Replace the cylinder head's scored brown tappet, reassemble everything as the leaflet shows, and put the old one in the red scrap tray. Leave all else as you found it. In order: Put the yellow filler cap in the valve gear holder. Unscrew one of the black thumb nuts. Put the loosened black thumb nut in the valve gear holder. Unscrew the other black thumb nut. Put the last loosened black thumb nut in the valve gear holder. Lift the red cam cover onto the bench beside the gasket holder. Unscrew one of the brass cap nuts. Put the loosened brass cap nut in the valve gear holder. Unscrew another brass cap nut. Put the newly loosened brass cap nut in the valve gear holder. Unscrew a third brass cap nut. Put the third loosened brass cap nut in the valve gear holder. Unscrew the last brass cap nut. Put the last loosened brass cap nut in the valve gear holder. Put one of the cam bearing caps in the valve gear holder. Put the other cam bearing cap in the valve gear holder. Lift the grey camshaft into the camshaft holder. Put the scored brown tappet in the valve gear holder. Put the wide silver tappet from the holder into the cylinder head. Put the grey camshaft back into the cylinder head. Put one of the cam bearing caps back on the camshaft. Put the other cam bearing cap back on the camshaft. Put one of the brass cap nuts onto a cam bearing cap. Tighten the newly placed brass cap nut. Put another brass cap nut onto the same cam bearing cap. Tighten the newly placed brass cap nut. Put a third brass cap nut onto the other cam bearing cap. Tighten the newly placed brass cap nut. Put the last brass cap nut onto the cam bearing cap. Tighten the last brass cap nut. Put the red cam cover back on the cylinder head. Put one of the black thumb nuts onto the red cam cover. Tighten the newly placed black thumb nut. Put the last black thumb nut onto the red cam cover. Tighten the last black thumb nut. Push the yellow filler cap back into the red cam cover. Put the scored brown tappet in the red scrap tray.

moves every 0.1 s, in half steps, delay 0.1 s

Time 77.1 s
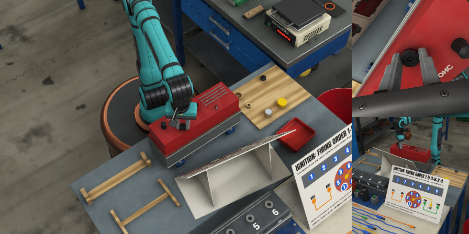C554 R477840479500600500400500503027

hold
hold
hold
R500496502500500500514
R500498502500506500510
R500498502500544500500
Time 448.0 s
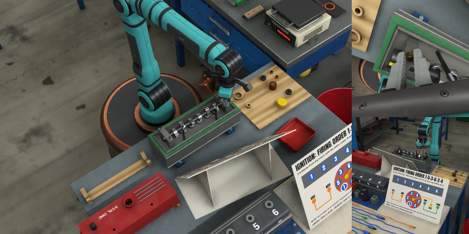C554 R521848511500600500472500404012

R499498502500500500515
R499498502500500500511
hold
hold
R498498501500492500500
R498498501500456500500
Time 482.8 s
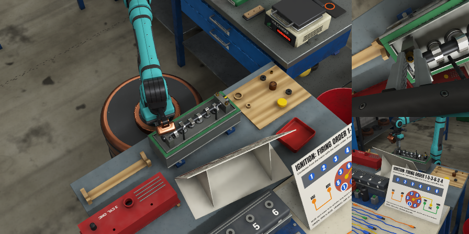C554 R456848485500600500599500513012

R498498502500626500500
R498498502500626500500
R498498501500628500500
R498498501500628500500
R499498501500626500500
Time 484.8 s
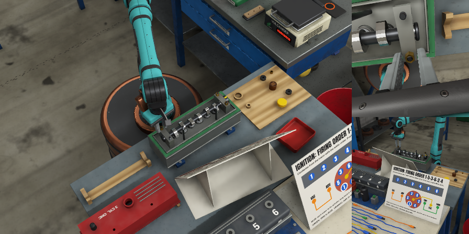C554 R456848484500600500422500437023

R500498503500454500500
R499498502500412500500
R499498501500384500500
R500498503500374500500
R499498503500374500500
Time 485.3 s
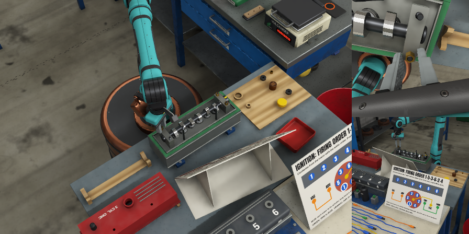C554 R456848484500600500457500410023

R500496502500374500500
R500498502498374500500
R500498502498372500500
R499498504498372499500
R499498502500372500500
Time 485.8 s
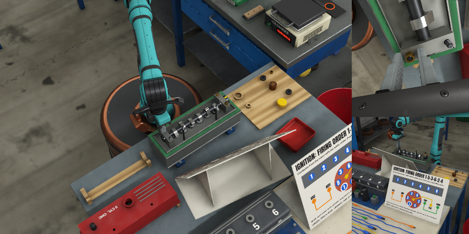C554 R456848485500600500554500416023

R500498503500374500500
R499498503500374500500
R499496503500374500500
R498498502500374500500
R500498502500374500500
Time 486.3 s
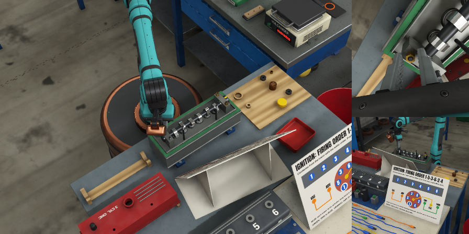C554 R456848485500600500599500510023

R500498502498372498500
R499498502499372497500
R499498502500372500500
R500498503500374500500
R501498502500374500500
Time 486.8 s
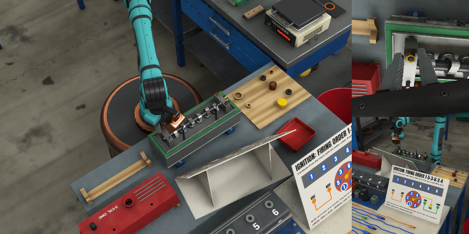C554 R456848485500600500553500585023

R499498503500374500500
R498498502500374500500
R500498502500374500500
R500498502500374500500
R499498502500372500500
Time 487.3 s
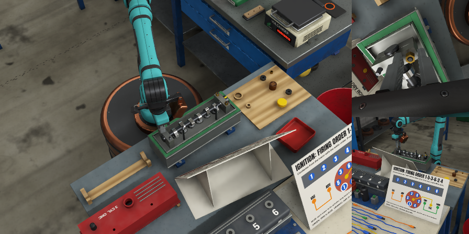C554 R456848485500600500457500590023

R499498502500380500500
R500496503500418500500
R501496502500460500500
hold
R499498503500500500477
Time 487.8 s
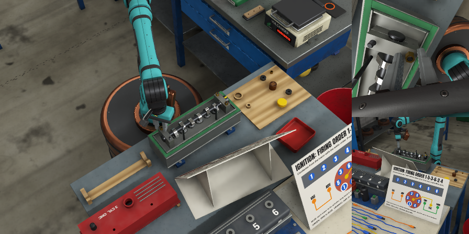C554 R456848485500600500406500535023

hold
R499498503
hold
R499498503500506500500
R499498503500544500500
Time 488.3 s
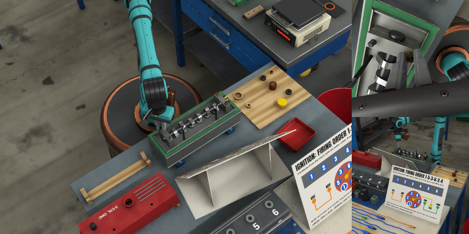C554 R456848485500600500407500536012

R499498503500588500500
R499498503500616500500
R499498503500626500500
R499498501500626500500
R499498502500626500500
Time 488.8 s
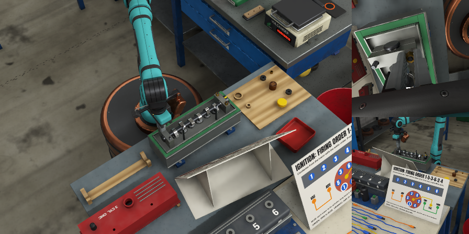C554 R456848485500600500464500593012

R499498502500626500500
R500498502500626500500
R500498502500628500500
R500498502500628500500
R499498503500628500500
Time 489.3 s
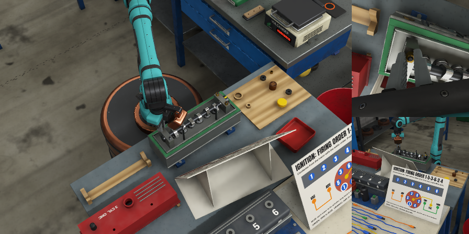C554 R456848485500600500560500580012

R498498501500626500500
R499498501500626500500
R499498502500626500500
R499498502500626500500
R500498502500626500500
